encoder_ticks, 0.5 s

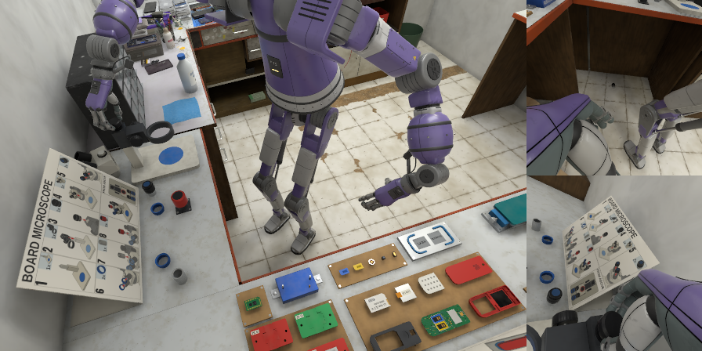R joints 117 78 -120 108 76 -35 16, 468 -335 984, -1 0 -100, 94 34 -1, 32, tips 14 24 124, 25 70 125, 7 71 125, -10 41 58. L joints -36 28 28 73 97 -68 -66, -31 380 701, -40 -50 -77, -92 25 31, 96, tips 15 12 123, 21 -106 124, 4 -106 125, -13 -107 122. Torso joints 500. Base. Camera 660 579 1584, -43 -48 -77, -68 73 -8
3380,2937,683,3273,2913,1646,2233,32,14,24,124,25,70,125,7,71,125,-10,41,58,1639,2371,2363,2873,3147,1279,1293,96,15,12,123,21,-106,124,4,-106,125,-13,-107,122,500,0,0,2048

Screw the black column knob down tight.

3319,2892,743,3378,2553,1382,2933,17,19,54,114,22,53,121,6,56,119,-10,42,56,1639,2370,2363,2874,3147,1279,1293,96,15,12,123,21,-106,124,4,-106,125,-13,-107,122,500,0,0,2048
